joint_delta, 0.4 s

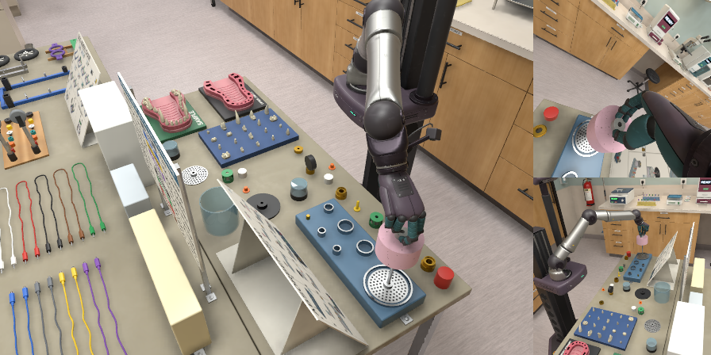R joints -60 49 0 52 22 47 -35, 361 644 248, -1 1 -100, 9 100 1, 19, tips 15 29 125, 23 63 126, 6 63 125, -10 43 56, -22 42 50. Torso joints 677. Base. Camera 792 1080 923, -23 -70 -67, -94 35 -5

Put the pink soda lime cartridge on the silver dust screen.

R502508505515503478490485t503522493i498485495m500492497r500500500l501499501 B500500500
